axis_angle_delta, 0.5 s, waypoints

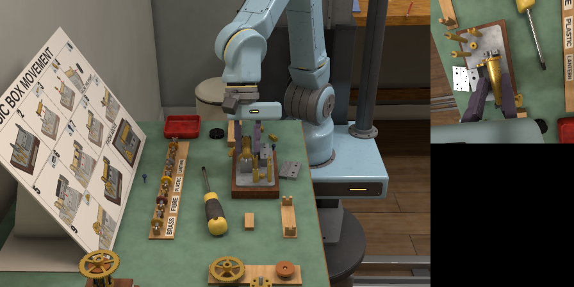R 505 -183 58, 43 0 -90, 0 -100 0, 24. Base. Camera 1441 -172 641, -85 -6 -52, -5 100 -4

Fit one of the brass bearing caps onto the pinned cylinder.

position: -1.0 0.3 3.0; rotation: -0.51 0.11 0.85 18.4
base: 0.0 0.0 0.0
